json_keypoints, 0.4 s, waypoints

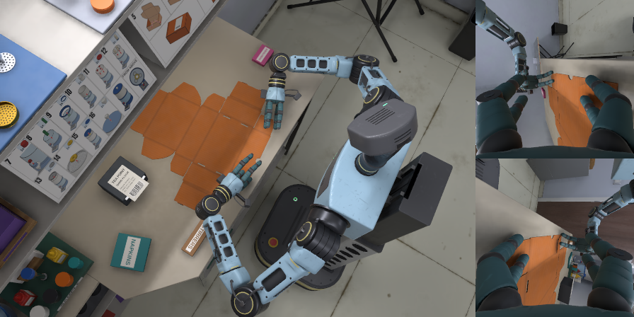R 359 -117 60, -35 85 -38, -15 35 92, 91, tips 18 -54 130, 19 53 131, -19 53 131, -19 -51 131. L 351 69 67, -21 -92 -34, 7 33 -94, 90, tips 18 53 131, 19 -53 131, -19 -53 131, -19 51 132. Base. Camera 225 529 1491, 12 -31 -94, -88 -48 5
{"right": {"points": [401.4, -218.8, 106.3, 367.4, -136.0, 9.2, 350.2, -97.1, 111.2], "thumb": [17.9, -54.0, 130.5], "index": [18.6, 52.7, 131.0], "middle": [-18.6, 52.7, 131.0], "ring": [-18.6, -51.2, 131.5]}, "left": {"points": [376.3, 179.0, 107.4, 355.0, 87.1, 15.2, 346.8, 50.9, 118.2], "thumb": [18.5, 53.0, 130.8], "index": [18.6, -52.7, 130.9], "middle": [-18.6, -52.7, 130.9], "ring": [-18.6, 50.6, 131.7]}, "base": [0.0, 0.0, 0.000]}

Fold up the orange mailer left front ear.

{"right": {"points": [401.9, -219.5, 102.4, 366.5, -136.4, 6.2, 350.7, -97.9, 108.1], "thumb": [18.0, -53.0, 131.5], "index": [18.6, 53.1, 131.0], "middle": [-18.6, 53.1, 131.0], "ring": [-18.6, -82.5, 120.5]}, "left": {"points": [376.5, 180.2, 102.1, 355.4, 88.6, 9.4, 347.2, 52.0, 112.8], "thumb": [18.4, 53.3, 130.6], "index": [18.6, -53.1, 130.8], "middle": [-18.6, -53.0, 130.8], "ring": [-18.6, 60.1, 129.4]}}
